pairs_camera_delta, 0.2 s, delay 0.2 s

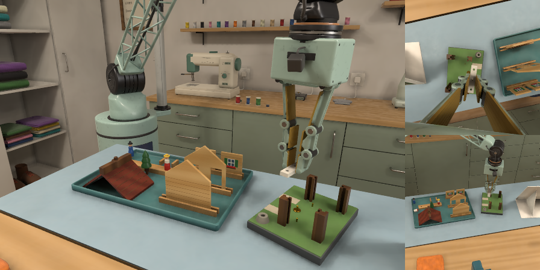R 196 50 591, -2 94 34, -69 -26 67, 17. Base. Camera 382, 0 -95 -32

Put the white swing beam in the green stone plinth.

position x=+10 y=+27 z=-1 rotation rx=-1.1 ry=-2.1 rz=-1.6 grip=-7 | base forward=+0 left=+0 turn_left=+0.0
